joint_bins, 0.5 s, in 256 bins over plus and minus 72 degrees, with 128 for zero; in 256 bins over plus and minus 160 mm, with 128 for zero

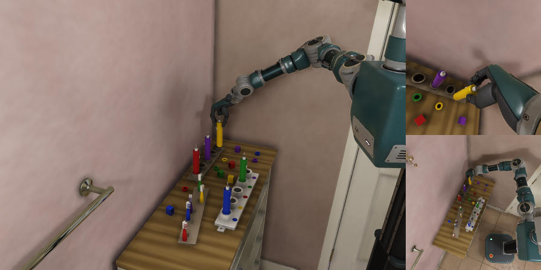R joints 57 89 -88 80 67 -27 42, 447 -620 1029, -1 0 -100, 86 -51 0, 19, tips 15 29 124, 24 62 126, 6 63 125, -10 41 58, -21 40 52. Torso joints 902. Base. Camera 489 792 1703, 2 -89 -46, -100 -3 1

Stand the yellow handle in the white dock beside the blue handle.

126 133 128 140 194 134 24 11 128 128 128 128 128 128 128 128 128 127 129 126 128 128 128 128 128 128 128
